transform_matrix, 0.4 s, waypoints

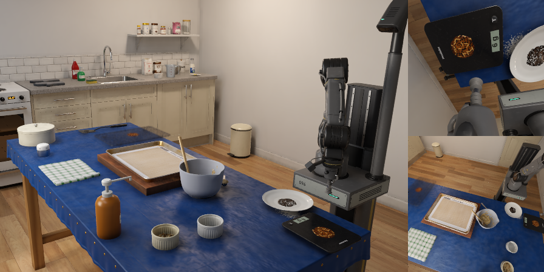R 427 243 991, 1 0 -100, 0 -100 0, 40. Base. Camera 1515 951 1538, -59 -76 -28, -80 61 2
matrix: 1.000 0.001 0.006 0.427 0.001 -1.000 0.004 0.243 0.006 -0.004 -1.000 0.991; gripper: 0.040
base: 0.000 0.000 0.000

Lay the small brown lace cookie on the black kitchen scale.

matrix: 1.000 0.002 0.003 0.424 0.002 -1.000 0.003 0.241 0.003 -0.003 -1.000 0.997
